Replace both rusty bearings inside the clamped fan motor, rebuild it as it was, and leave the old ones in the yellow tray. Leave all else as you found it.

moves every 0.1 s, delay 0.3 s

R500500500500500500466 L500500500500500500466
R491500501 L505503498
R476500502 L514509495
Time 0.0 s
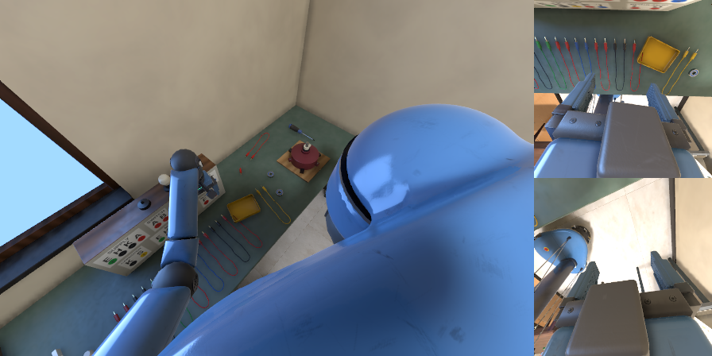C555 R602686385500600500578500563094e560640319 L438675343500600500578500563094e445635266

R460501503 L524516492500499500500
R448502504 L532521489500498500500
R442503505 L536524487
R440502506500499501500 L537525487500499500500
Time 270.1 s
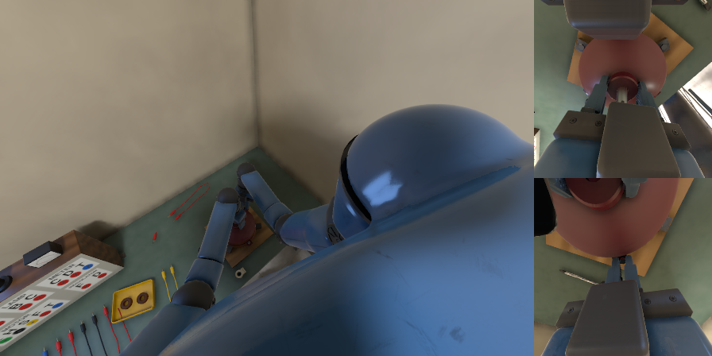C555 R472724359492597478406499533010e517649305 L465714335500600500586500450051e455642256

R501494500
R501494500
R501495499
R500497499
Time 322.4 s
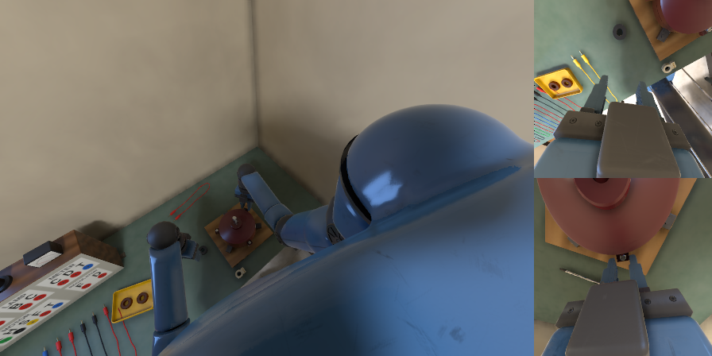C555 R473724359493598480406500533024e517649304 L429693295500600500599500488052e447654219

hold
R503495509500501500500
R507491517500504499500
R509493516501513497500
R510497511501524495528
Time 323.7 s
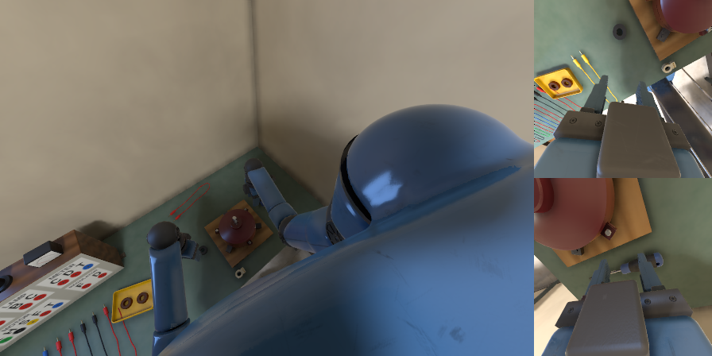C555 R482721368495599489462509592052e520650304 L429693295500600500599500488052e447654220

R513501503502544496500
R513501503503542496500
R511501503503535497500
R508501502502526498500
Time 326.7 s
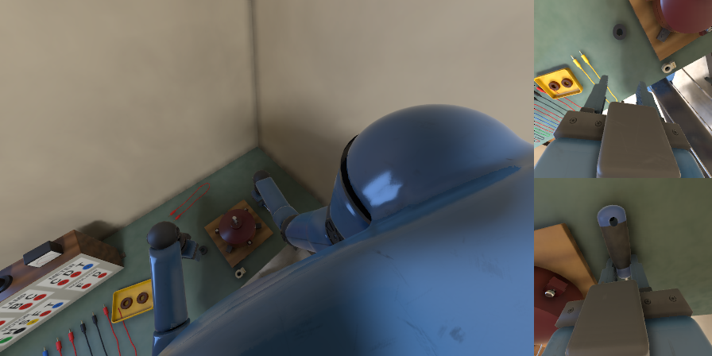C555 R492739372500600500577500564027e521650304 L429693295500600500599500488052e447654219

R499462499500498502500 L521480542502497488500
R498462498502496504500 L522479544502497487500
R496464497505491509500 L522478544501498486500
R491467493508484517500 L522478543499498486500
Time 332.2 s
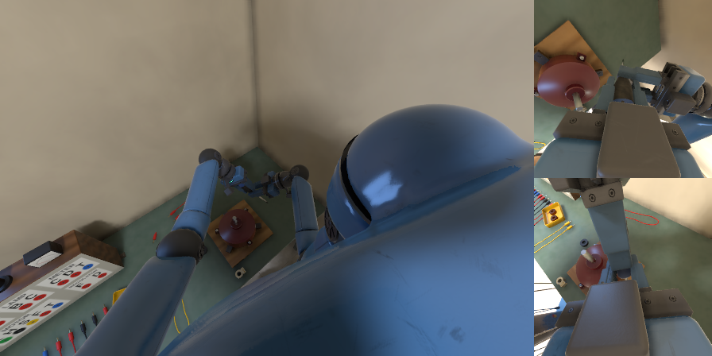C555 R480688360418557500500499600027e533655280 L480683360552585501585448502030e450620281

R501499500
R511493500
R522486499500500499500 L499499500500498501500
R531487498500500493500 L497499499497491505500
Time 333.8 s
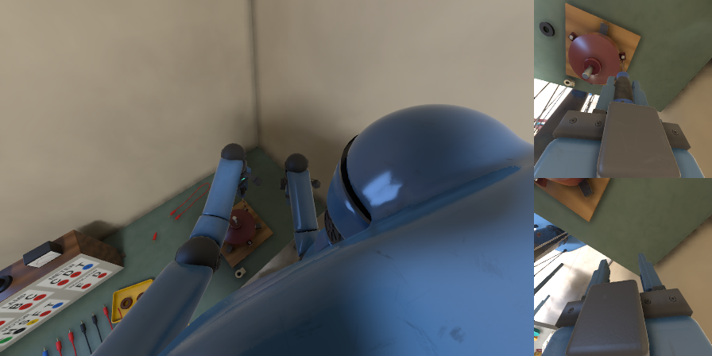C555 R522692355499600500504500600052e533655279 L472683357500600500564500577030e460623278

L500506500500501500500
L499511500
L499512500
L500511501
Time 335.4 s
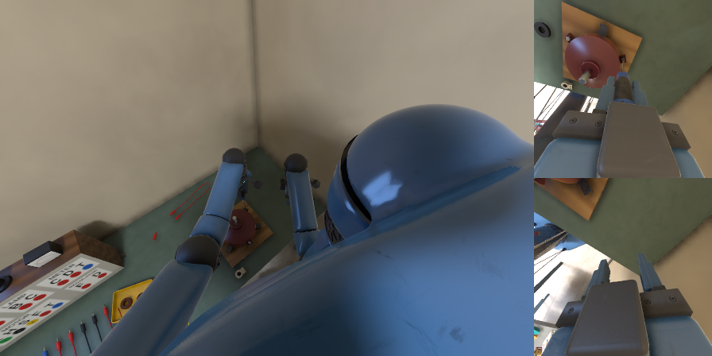C555 R522692355500600500503500600052e533655279 L471688357500600500561500579030e460622278

L500503500500483500500
L500506500
hold
L500503500
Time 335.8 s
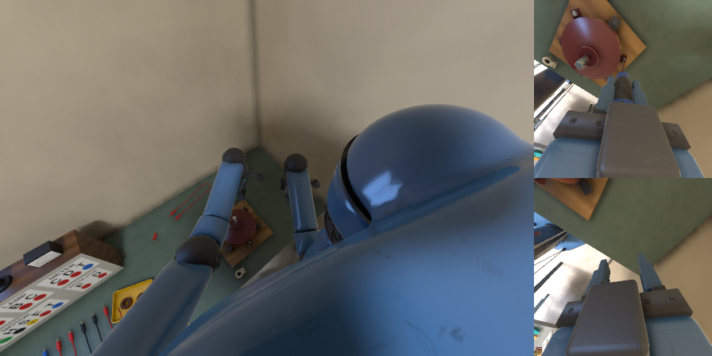C555 R522692355500600500503500600052e533655279 L471688357500600500526500596030e460622278

hold
hold
L500500500
L500497500
L500500500
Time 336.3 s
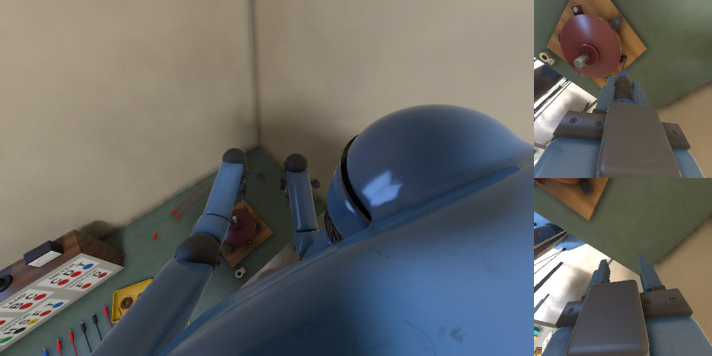C555 R522692356500600500503500600052e533655279 L471689358500600500524500597030e460622279

L500504500
hold
hold
hold
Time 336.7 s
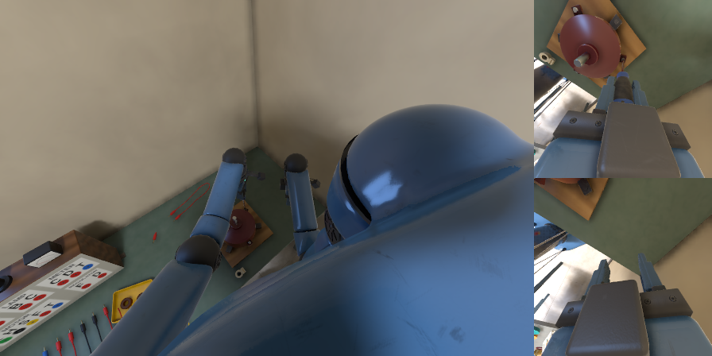C555 R522692355500600500503500600052e533655279 L471689357500600500524500597030e460622278

L500501500
L500501500500504500500
L500501500500525500500
L500501500500547500500
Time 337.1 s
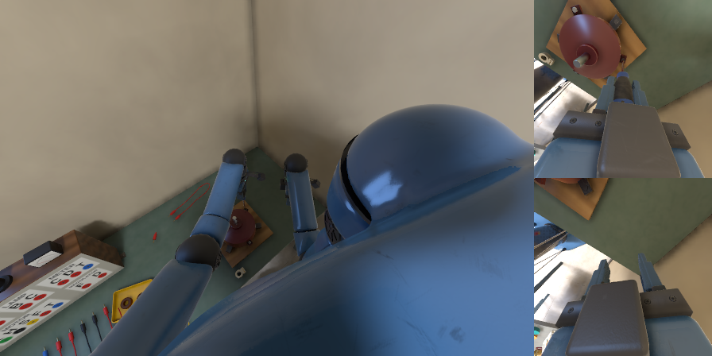C555 R522692355500600500503500600052e533655279 L471689358500600500524500597030e460622279

L501501500500557500500
L501501500500560500500
L501501500500560500500
L501501500500560500500
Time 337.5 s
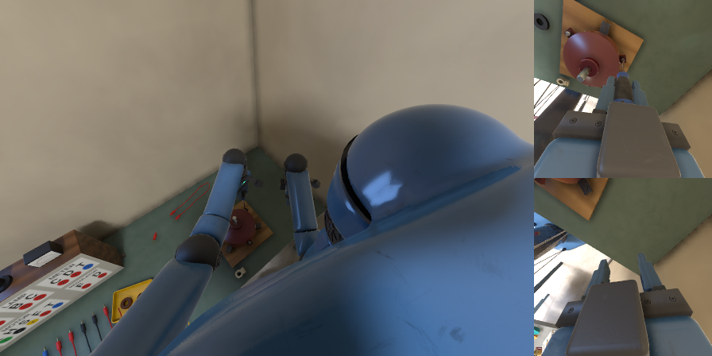C555 R522692355500600500503500600052e533655279 L471689358500600500566500575030e460622279

L501501500500560500500
L501501500500560500500
L501501499500560500500
L501501499500560500500
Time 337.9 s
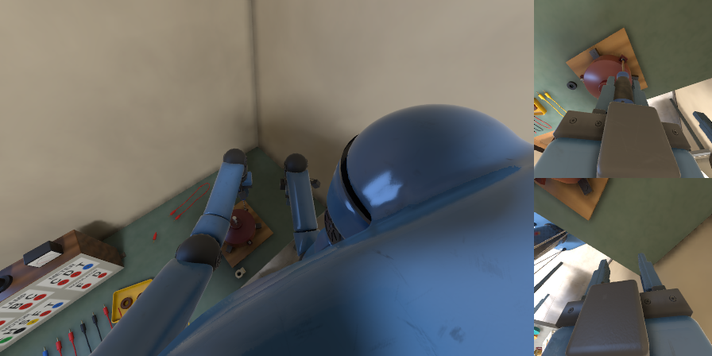C555 R522692355500600500503500600052e533655279 L472689358500600500600500495030e460622279

L501501499500560500500
L500501499500560500500
L500501499500559500500
L500501499500555500500
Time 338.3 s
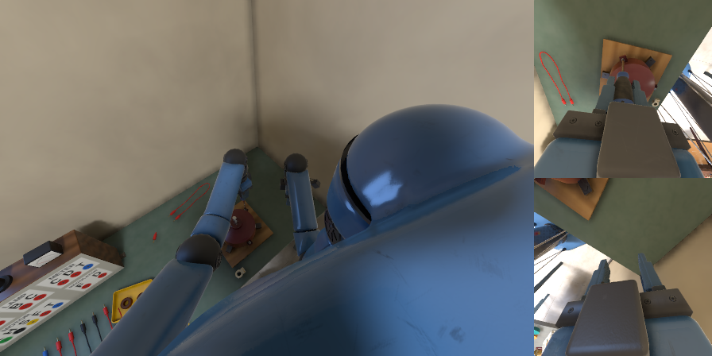C555 R522692355500600500503500600052e533655279 L472689357500600500558500419030e460622279

L500498499500535500500
L500494500500509500500
L500494500500477500500
L500496501500453500500
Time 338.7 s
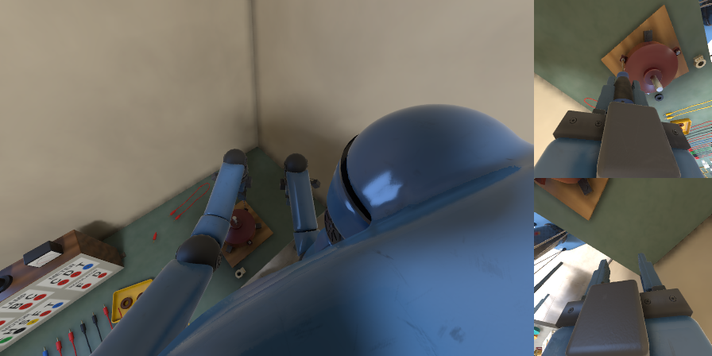C555 R522692355500600500503500600052e533655279 L472689357500600500480500402030e460622279

L500499500500443500500
L500499501500441500500
L500500501500441500500
L500499501500441500500
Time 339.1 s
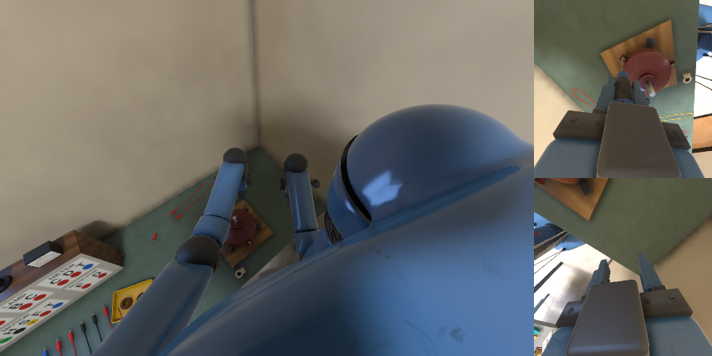C555 R522692355500600500503500600052e533655279 L472688357500600500523500403030e460622278

L499499500500441500500
L499499500500441500500
L499500499500441500500
L499500499500440499500
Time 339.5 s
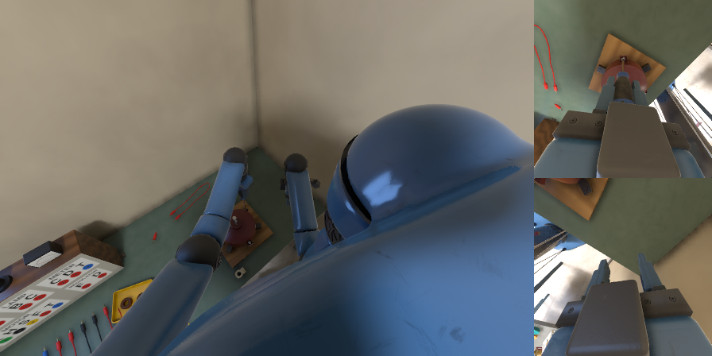C555 R522692355500600500503500600052e533655279 L472688358500600500590500457030e460622279

L499500499500440499500
L500499500500441500500
L500499500500441500500
L500500499500444500500
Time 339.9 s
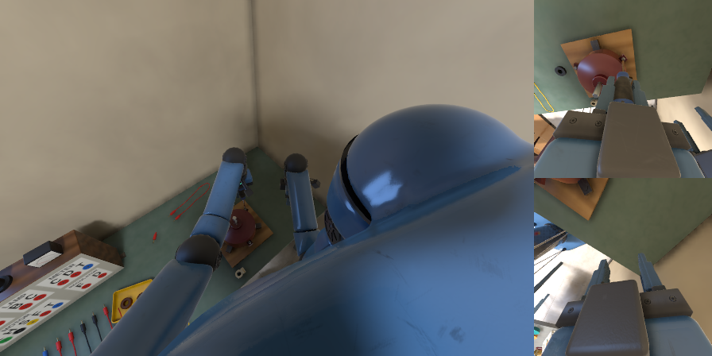C555 R522692355500600500503500600052e533655279 L471688357500600500590500544030e460622279

L499504499500460500500
L500506500500478500500
L500504500500491500500
hold
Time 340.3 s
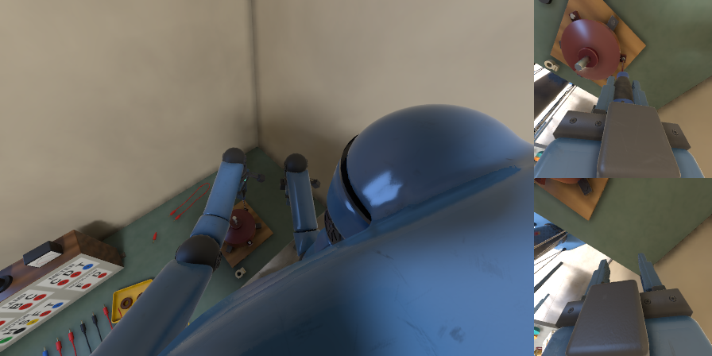C555 R522692355500600500503500600052e533655279 L471688357500600500527500596030e460622278

hold
L500501500501525500500
L500501500501550500500
L501501501500559500500
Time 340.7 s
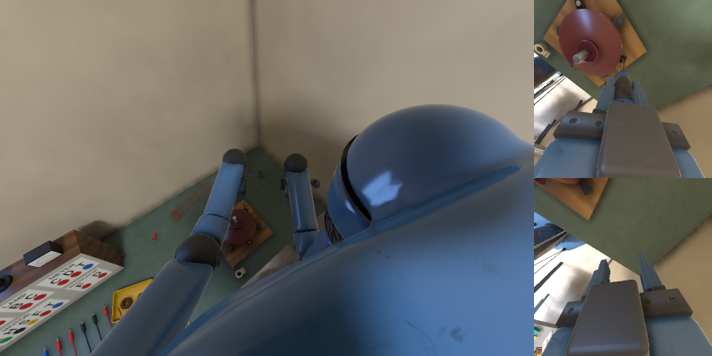C555 R522692355500600500503500600052e533655279 L471689358500600500515500599030e460622279

L501501501500560500500
L501501500500560500500
L501501500500559500500
L501501500500559500500
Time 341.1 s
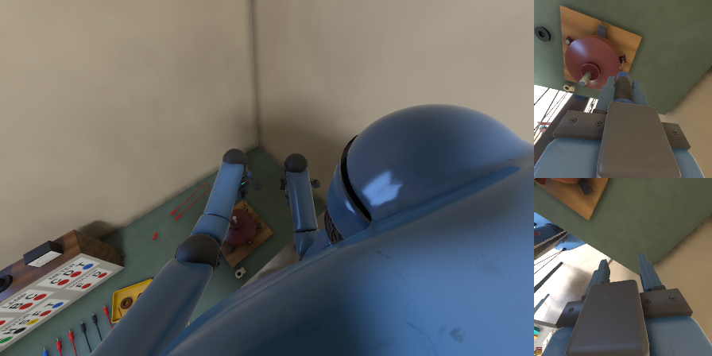C555 R522692355500600500503500600052e533655279 L472689358500600500575500566030e460622279

L501501499500559500500
L500501499501559500500
L500501499500559500500
L500501500500560500500
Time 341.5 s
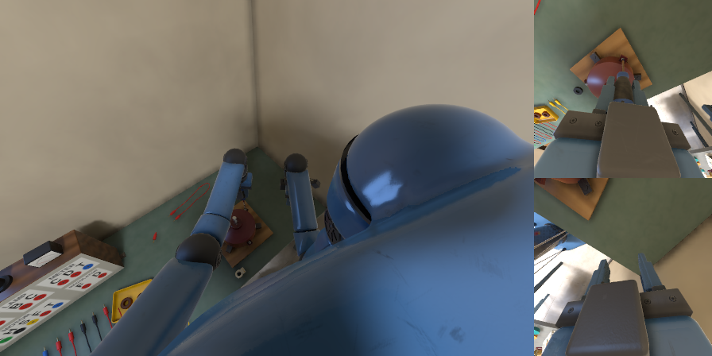C555 R522692355500600500503500600052e533655279 L472689358500600500598500482030e460621279

L500501499500560500500
L500501499500559500500
L500501499500555500500
L500498499500534500500
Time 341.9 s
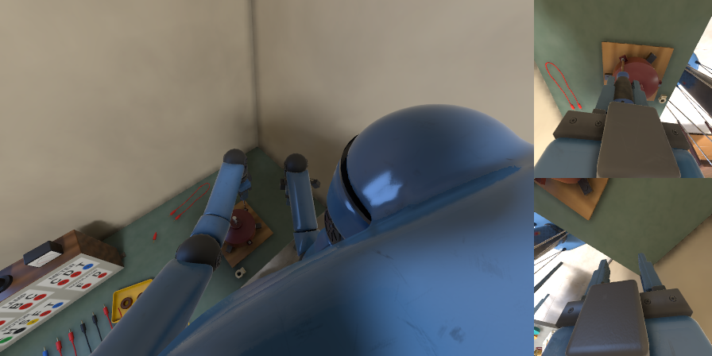C555 R522692355500600500503500600052e533655279 L472689357500600500547500412030e460622279

L500494500500508500500
L500494500500477500500
L501496501500453500500
L501499500500443500500
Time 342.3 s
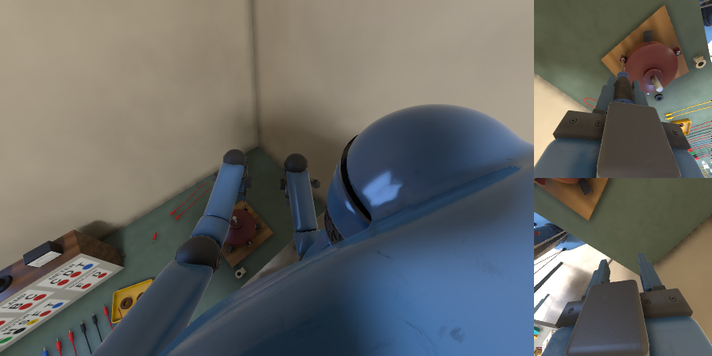C555 R522692355500600500503500600052e533655279 L472689357500600500486500401030e460622278

L500499501500441500500
L499500501500441500500
L499499501500441500500
L499499500500440500500
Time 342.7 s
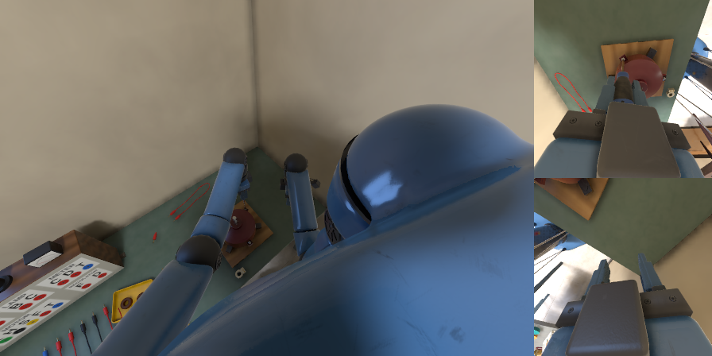C555 R522692355500600500503500600052e533655279 L472688357500600500553500415030e460622278

L499499500500440500500
L499500499500441499500
L499500499500441499500
L499500499500441500500
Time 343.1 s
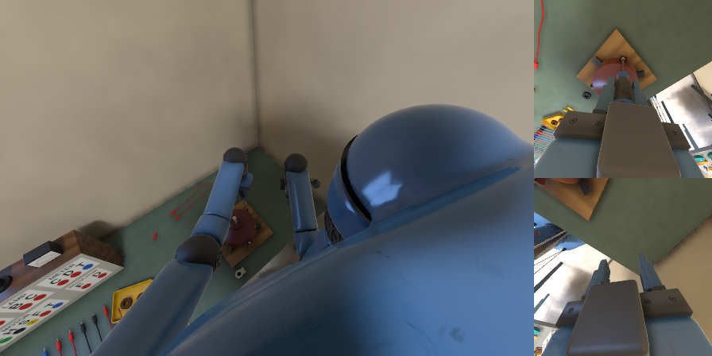C555 R522692355500600500503500600052e533655279 L472688358500600500599500489030e460622279

L500499500500441500500
L500499500500441500500
L500500499500444500500
L500503499500459500500
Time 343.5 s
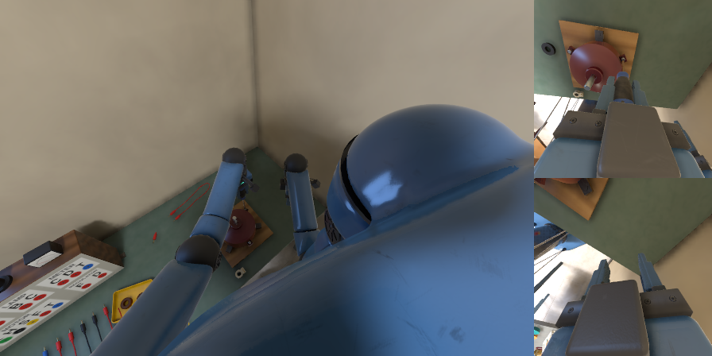C555 R522692355500600500503500600052e533655279 L471688357500600500571500570030e460622278

L500506499500478500500
L500504500500491500500
hold
hold
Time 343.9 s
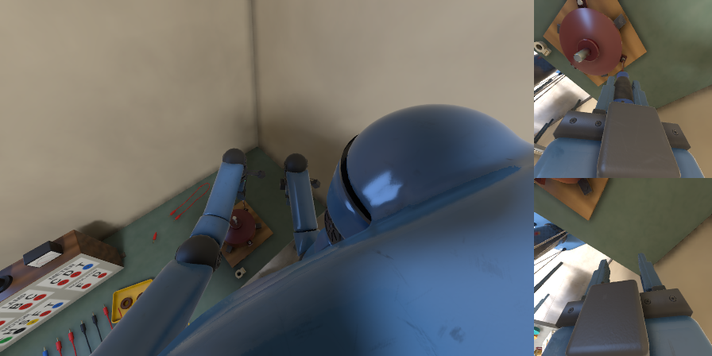C555 R522692355500600500503500600052e533655279 L471689357500600500509500600030e460622278

L500501500500525500500
L500501500500550500500
L500502500500559500500
L500502500500560500500
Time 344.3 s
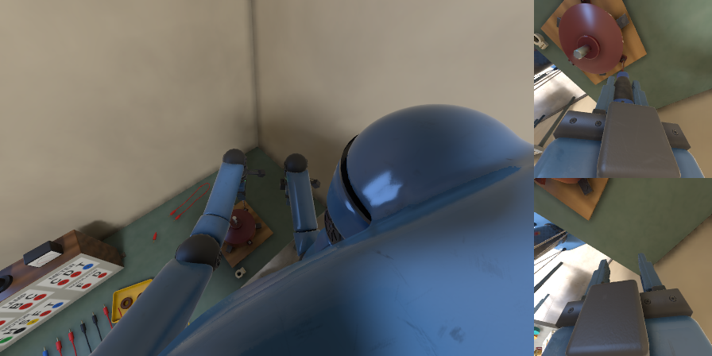C555 R522692355500600500503500600052e533655279 L471689357500600500509500600030e460622279

L500502500500560500500
L501502500500560500500
L501502500500560500500
L501501500500560500500
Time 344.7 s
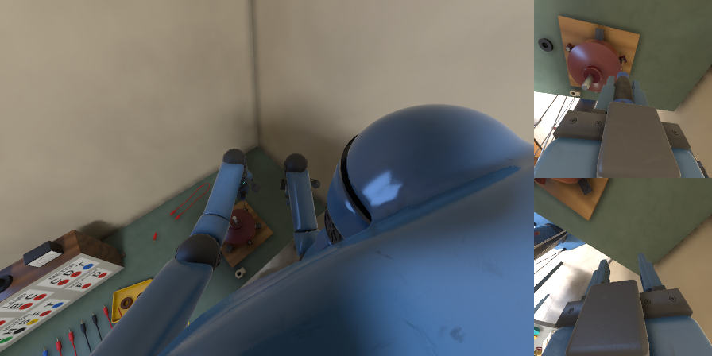C555 R522692355500600500503500600052e533655279 L471689358500600500582500557030e460622279

L500501500500560500500
L500502499500560500500
L500502499501560500500
L501502499501560500500
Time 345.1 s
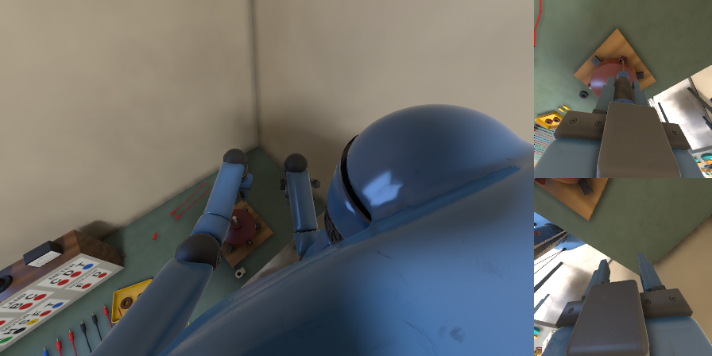C555 R522692355500600500503500600052e533655279 L472689358500600500596500471030e460621279

L500501499500559501500
L500501499500555501500
L500498500500535500500
L500494500500508500500
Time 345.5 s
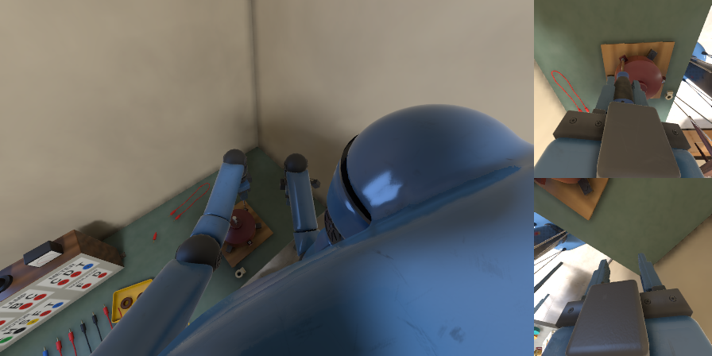C555 R522692355500600500503500600052e533655279 L472689358500600500536500407030e460622279

L500494500500477500500
L500497500500453500500
L500499501500443500500
L500499501500441500500
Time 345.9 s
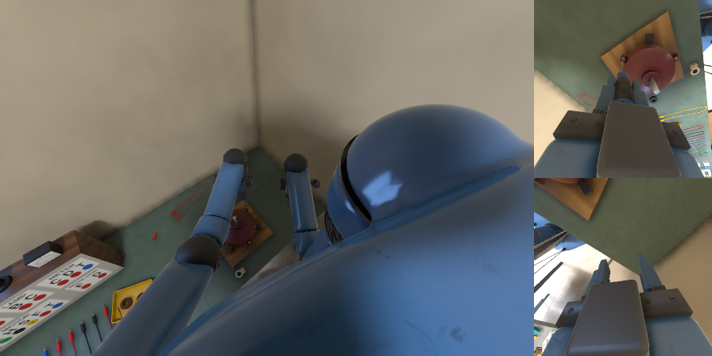C555 R522692355500600500503500600052e533655279 L472688357500600500503500400030e460622278

L500499500500440500500
L499500500500441500500
L499500500500441500500
L499499500500441500500
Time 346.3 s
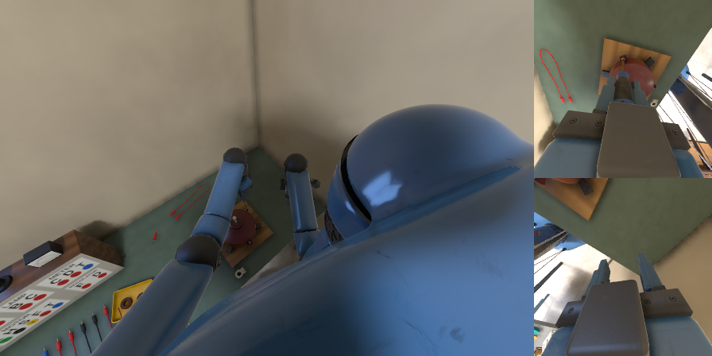C555 R522692355500600500503500600052e533655279 L472688358500600500577500436030e460622279

L499499500500441499500
L499499500500440499500
L500500499500440500500
L500500499500441500500
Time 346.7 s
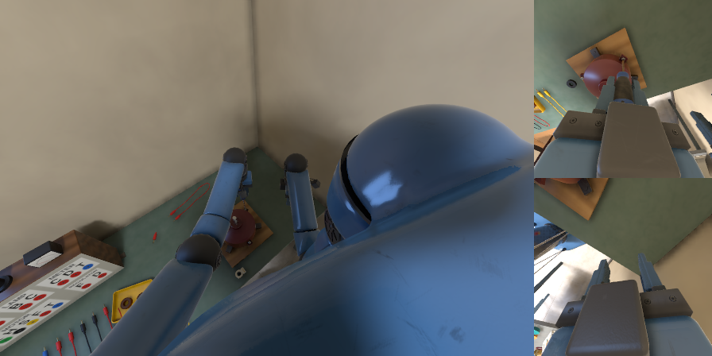C555 R522692355500600500503500600052e533655279 L472688358500600500598500520030e460622279

L500500499500441500500
L499500499500444500500
L500503499500460500500
L500506500500478500500
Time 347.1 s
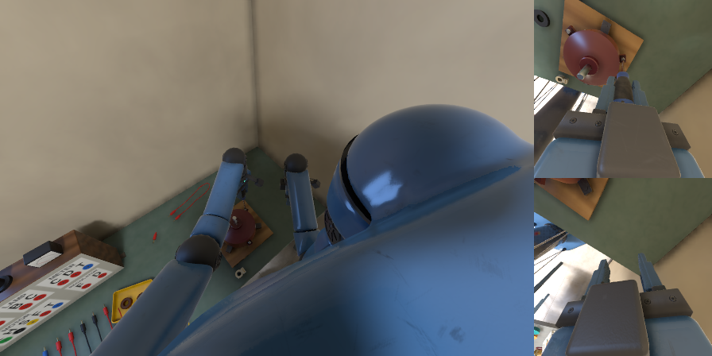C555 R522692355500600500503500600052e533655279 L471688357500600500545500589030e460622278

L500504500500491500500
hold
hold
L500501500500525500500
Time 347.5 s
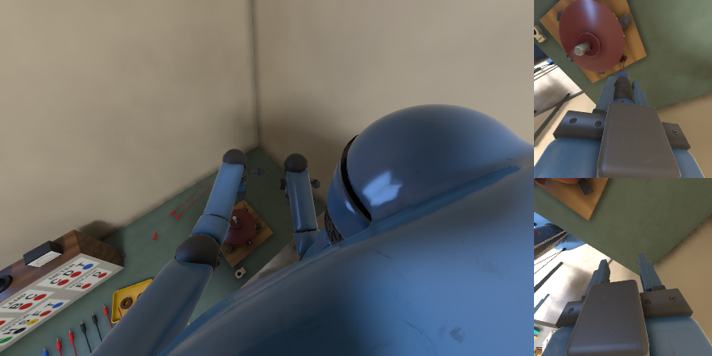C555 R522692355500600500503500600052e533655279 L471689357500600500495500600030e460622279

L500501500500550500500
L500501500500559500500
L500501500500560500500
L500501500500560500500
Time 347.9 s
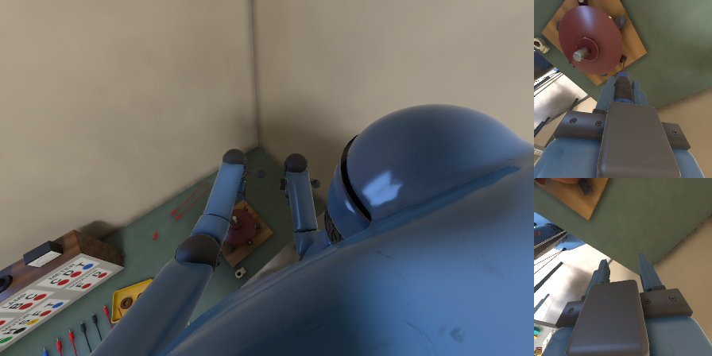C555 R522692355500600500503500600052e533655279 L471689357500600500520500598030e460622279

L501501500500560500500
L501501500500559500500
L501501500500559500500
L500501500500559500500
